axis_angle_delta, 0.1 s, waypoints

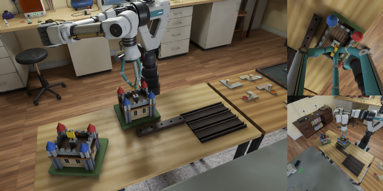R 389 -325 182, 7 1 -100, -98 16 -7, 3, tips 0 -10 199, 4 5 198, -5 5 198. Base. Camera 1082 -665 720, -69 38 -61, 51 86 -4

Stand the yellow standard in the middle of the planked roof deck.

position: 0.0 0.0 -0.6; gripper: 0.0; thumb: 0.0 1.2 -0.4; index: -0.9 -0.8 -0.5; middle: 0.9 -0.8 -0.4
base: 0.0 -0.1 0.0
